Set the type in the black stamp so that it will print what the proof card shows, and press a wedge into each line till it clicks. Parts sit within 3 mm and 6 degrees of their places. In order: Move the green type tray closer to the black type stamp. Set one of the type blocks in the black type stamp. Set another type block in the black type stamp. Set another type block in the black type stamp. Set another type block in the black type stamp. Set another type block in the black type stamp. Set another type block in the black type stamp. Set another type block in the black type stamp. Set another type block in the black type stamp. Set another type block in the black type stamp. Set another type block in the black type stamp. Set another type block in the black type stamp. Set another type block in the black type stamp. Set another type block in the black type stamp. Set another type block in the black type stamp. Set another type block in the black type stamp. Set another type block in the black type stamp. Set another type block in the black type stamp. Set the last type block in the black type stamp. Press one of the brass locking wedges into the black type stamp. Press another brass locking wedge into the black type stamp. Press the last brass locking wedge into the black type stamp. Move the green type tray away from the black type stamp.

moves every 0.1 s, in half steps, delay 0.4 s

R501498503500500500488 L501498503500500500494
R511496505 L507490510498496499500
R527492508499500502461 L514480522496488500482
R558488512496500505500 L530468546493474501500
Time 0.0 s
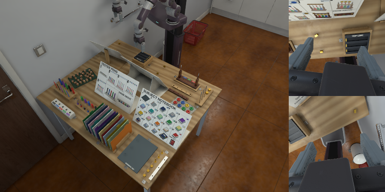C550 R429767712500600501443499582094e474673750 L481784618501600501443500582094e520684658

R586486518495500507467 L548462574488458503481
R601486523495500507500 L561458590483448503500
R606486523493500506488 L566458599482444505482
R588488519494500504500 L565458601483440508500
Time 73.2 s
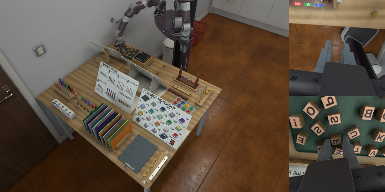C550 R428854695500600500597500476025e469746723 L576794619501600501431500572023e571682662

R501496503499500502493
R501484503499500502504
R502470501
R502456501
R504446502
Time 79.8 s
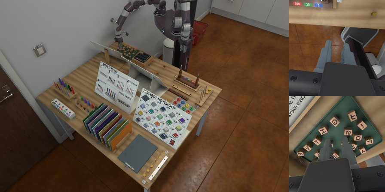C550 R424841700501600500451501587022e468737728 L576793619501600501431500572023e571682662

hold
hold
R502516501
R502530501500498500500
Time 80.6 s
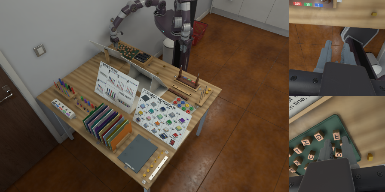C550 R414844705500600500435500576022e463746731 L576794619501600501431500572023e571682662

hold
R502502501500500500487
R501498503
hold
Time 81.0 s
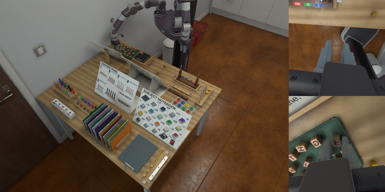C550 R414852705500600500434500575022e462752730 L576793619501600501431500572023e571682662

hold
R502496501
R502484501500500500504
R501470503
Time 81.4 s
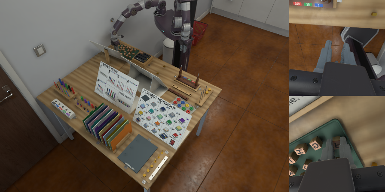C550 R414854705500600500434500575015e462753730 L576794619501600501431500572023e571682662

R501456503
R504446500500496500500
R521446492500474500500
R543450482497446501500
R568462469497416503500
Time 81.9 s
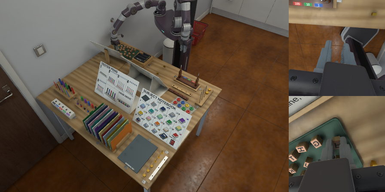C550 R414851705500600500434500575015e462751730 L576794619501600501431500572023e571682662

R588472460498394504500
R596480455500382504500
R599482454499380506500
R596482455499380506500
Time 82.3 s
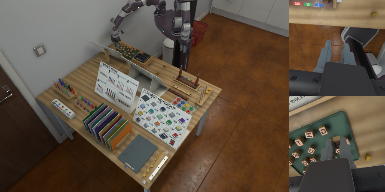C550 R418841703499600499421500561015e466739730 L576793619501600501431500572023e571682662

R598480456501378507500
R598480456501380507500
R596480455500380509500
R596484455502380510500
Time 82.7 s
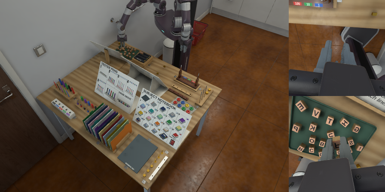C550 R436836693497600497401496486015e476728725 L576794619501600501431500572023e571682662

R599486454502378510500
R599490454503378512500
R598494456503382512500e555484470 Le500502500
R596498455503384512500
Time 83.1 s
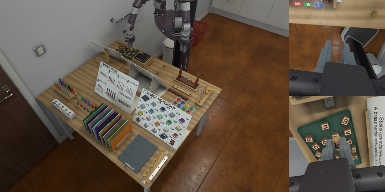C550 R456832684494600494447492416015e488720719 L576794618501600501431500572023e571682662

R588504460504392511500
R563518471503422508500
R535528485500458504500
R513524495499484502500
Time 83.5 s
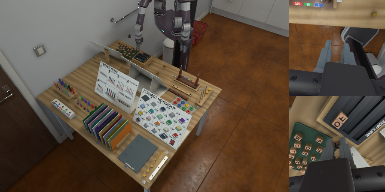C550 R476830674492599491531494405015e501715714 L576794619501600501431500572023e571683662

hold
hold
R501498503500500500500
hold
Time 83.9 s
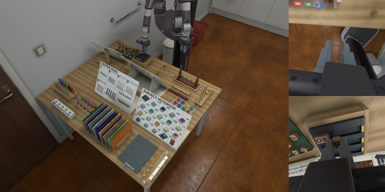C550 R489832668491599490576500435015e508717709 L576794618501600501431500572023e571683663

R501504503
R499508502
R499510502
R499510502
R501510503
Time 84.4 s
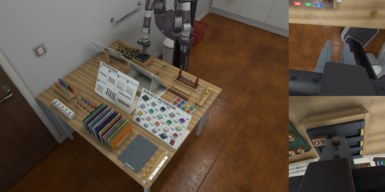C550 R490834667491599489578500438015e508718708 L576793619501600501431500572023e571683663

R501510503
R501506503
R502502505
R502502505503500497500
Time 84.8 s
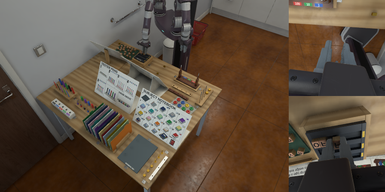C550 R490837667491599489578500438015e508720707 L576794619501600501431500572023e571683663

R502504505510500493500
R501506503513500490500
R501508503514500489500
R502508501512500488500
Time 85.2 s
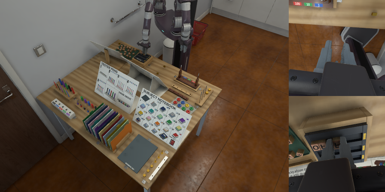C550 R490838668491599489578500438015e508721707 L576794619501600501431500572023e571683663

R501504503
hold
R500502504
hold
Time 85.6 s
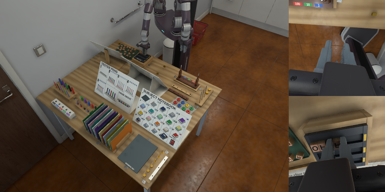C550 R490839667497600497578501438015e506724705 L576794618501600501431500572023e571683663

hold
R499498502
hold
hold
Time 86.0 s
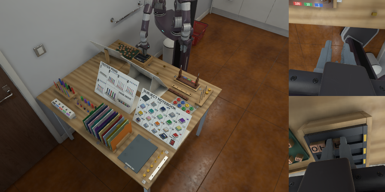C550 R490840667500600500578500438015e505725704 L576794619501600501431500572023e571683663

hold
R501498503500500500510
R501498503500500500506
R501496503
R501478503
R496460505500502500500
R476456509500510500500
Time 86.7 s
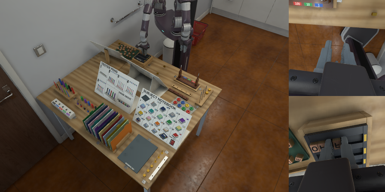C550 R490840667500600500578500438020e505725704 L576793619501600501431500572023e571683663

R452468514500520500500
R422486522500530500503
R401500526500538500504
R393510529500542500500
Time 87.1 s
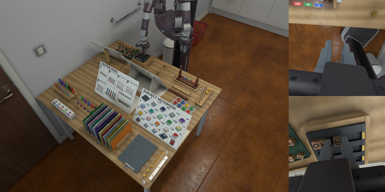C550 R489836668500600500578500438021e505722706 L576794618501600501431500572023e571683663

R396518528502544501500
R410534526502538501500
R428550520499532502500
R457550514499520502500
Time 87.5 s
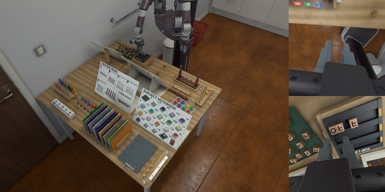C550 R475832671501600500564499423025e497721710 L576793619501600501431500572023e571683663

R482538507
R497520503
hold
R501500503499500502500
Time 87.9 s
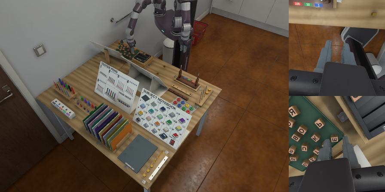C550 R456839676501600500541500409025e485730712 L576793619501600501431500572023e571683663

R501500503
hold
hold
hold
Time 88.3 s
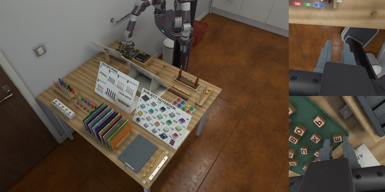C550 R454844677501600500538500407025e483734712 L576794618501600501431500572023e571683663

R502512501
R500528500
R499534502
R499532502
R499526502
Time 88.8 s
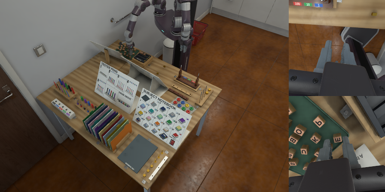C550 R454844677500600500537500407025e483734712 L576794618501600501431500572023e571683663

R501520503
R501510503
R501502503499500502488
hold
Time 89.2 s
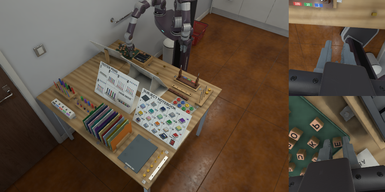C550 R453851677500600500537500407025e482740710 L576794618501600501431500572023e571683663

hold
hold
R500496500
R500484500500500500493
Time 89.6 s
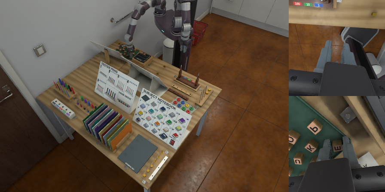C550 R453854677500600500537500407021e482742710 L576794619501600501431500572023e571683663

R501470503500500500504
R501454503
R503444503
R511426500498508499500
R524418495498518499500
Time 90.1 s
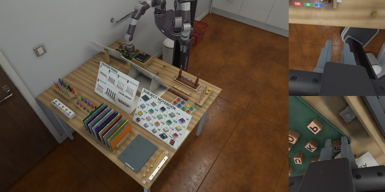C550 R453853676500600500538500407019e482741710 L576794618501600501431500572023e571683663

R560426483496544500500
R596446470493572501500
R618470465490586502500
R625488464488588501500
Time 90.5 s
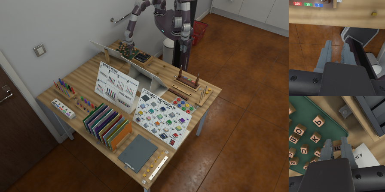C550 R454842676499600499536500407019e484732712 L576794619501600501431500572023e571683663

R625498464487586499500
R616504466486580496500
R580518477490556498500
R544530489495530498500
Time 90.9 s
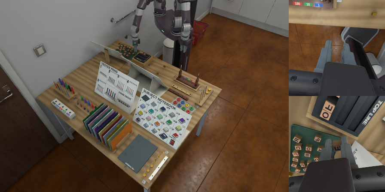C550 R471830671496600495492495400019e497719712 L576794619501600501431500572023e571683662

R517522497496512498500
hold
hold
hold
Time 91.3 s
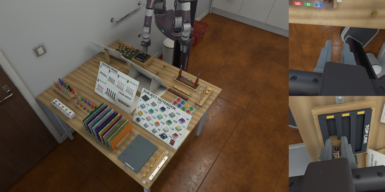C550 R493831664491599490443487419019e511717708 L576794619501600501431500572023e571683663

R501500503
R501504503
R499508502
R499510502
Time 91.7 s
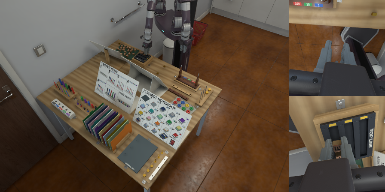C550 R495834663491599489438486423019e512719706 L576794619501600501431500572023e571682663

R499510502
R501510503
R501508503
R502504505
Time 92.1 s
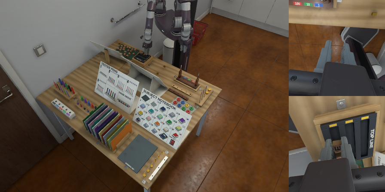C550 R495835663491599489438486422019e512720706 L576794619501600501431500572023e571683663

R502502505501500498500
R500502504506500496500
R501504503510500491500
R502506501514500489500
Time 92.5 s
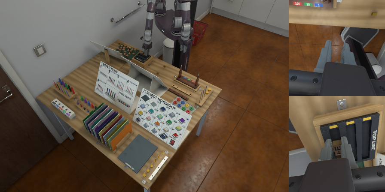C550 R495838663491599489438486422019e511721705 L576794619501600501431500572023e571683663

R500508500514500489500
R498506504509500491500
R495502507
R491500509500500500500
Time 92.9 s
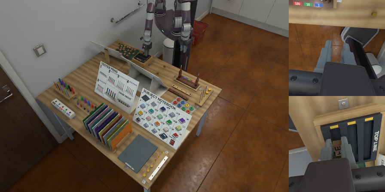C550 R495838663494600493438491422019e510723704 L576794619501600501431500572023e571683663

R489498510
R489498510
R491498509
R491500509
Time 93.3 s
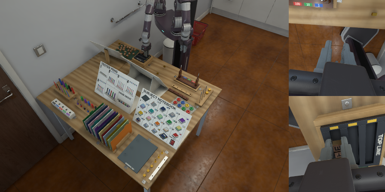C550 R494840663501600500438500422019e508726703 L576794618501600501431500572023e571682663

R492500508
hold
hold
R501498503500500500510
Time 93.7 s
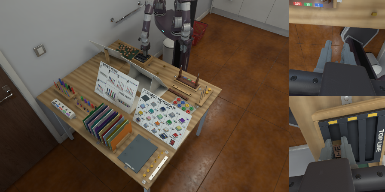C550 R492840665500600500438500422019e507725703 L576794619501600501431500572023e571683663

R501498503500500500506
hold
hold
hold
